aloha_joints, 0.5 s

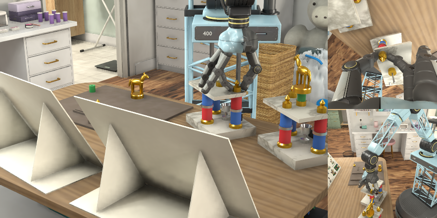R joints -1 36 4 97 -3 48 84, 753 50 168, 0 0 -100, 22 -98 0, 21, tips 0 -23 176, 30 103 173, 0 22 178, -30 102 173. Torso joints 505. Camera 2351 1 659, -94 -10 -34, -10 99 -2
[-0.013, 0.626, 0.077, 1.690, -0.055, 0.829, 1.464, 0.14, 0.000, -0.023, 0.176, 0.030, 0.103, 0.173, 0.000, 0.022, 0.178, -0.030, 0.102, 0.173, 0.505]

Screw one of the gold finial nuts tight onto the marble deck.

[0.035, 0.626, 0.144, 1.693, -0.113, 0.828, 1.216, 0.18, 0.000, -0.027, 0.176, 0.030, 0.106, 0.172, 0.000, 0.025, 0.178, -0.030, 0.107, 0.169, 0.505]
